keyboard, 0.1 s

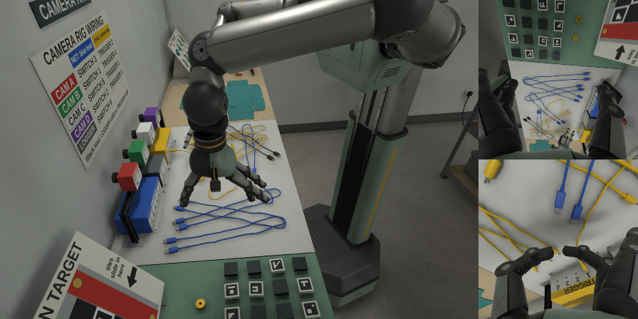R -205 715 1062, -14 99 -3, -41 -9 -91, 12, tips 0 -16 129, 23 102 130, 0 14 131, -23 103 129. L -72 456 442, -1 100 0, -100 -1 -6, 126, tips 0 76 145, 23 -102 129, 0 -74 147, -23 -102 129. Base. Camera 791, -3 62 78, 100 5 0

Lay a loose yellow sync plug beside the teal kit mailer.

R> d12 r1 w2 e4
